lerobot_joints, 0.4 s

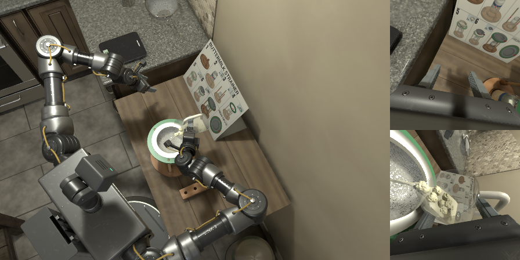R joints 93 17 -106 122 -17 -57 -154, 531 76 292, 67 64 -37, 29 24 93, 83. L joints 117 62 -123 122 -55 -20 -40, 543 383 236, 53 -5 -85, -9 -100 0, 68. Torso joints 758. Base. Camera 147 -336 1592, 27 27 -92, 75 -66 3
{"right_j1.pos": 92.5, "right_j2.pos": 17.4, "right_j3.pos": -106.2, "right_j4.pos": 122.3, "right_j5.pos": -17.1, "right_j6.pos": -57.3, "right_j7.pos": -154.3, "right_grip.pos": 76, "left_j1.pos": 116.7, "left_j2.pos": 61.6, "left_j3.pos": -123.0, "left_j4.pos": 121.8, "left_j5.pos": -55.5, "left_j6.pos": -19.8, "left_j7.pos": -40.3, "left_grip.pos": 62, "t1.pos": 757.6, "forward.pos": 0.0, "left.pos": 0.0, "turn_left.pos": 0.0}

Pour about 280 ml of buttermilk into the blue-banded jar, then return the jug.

{"right_j1.pos": 95.5, "right_j2.pos": 18.5, "right_j3.pos": -103.2, "right_j4.pos": 119.4, "right_j5.pos": -26.9, "right_j6.pos": -44.3, "right_j7.pos": -136.6, "right_grip.pos": 67, "left_j1.pos": 116.7, "left_j2.pos": 61.7, "left_j3.pos": -123.0, "left_j4.pos": 121.8, "left_j5.pos": -55.5, "left_j6.pos": -19.8, "left_j7.pos": -40.3, "left_grip.pos": 62, "t1.pos": 757.7, "forward.pos": -0.2, "left.pos": 0.0, "turn_left.pos": 0.0}
